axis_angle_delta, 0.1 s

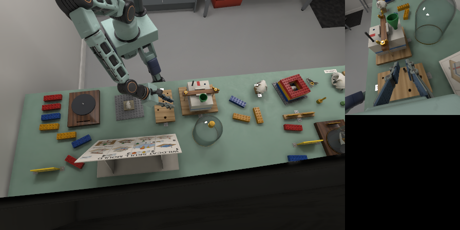R 516 4 98, 27 61 -74, 91 -40 0, 22. Base. Camera 879 -228 1028, -30 21 -93, 51 86 3

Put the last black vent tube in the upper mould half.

position: 0.0 0.0 -0.7
base: 0.0 0.0 0.0
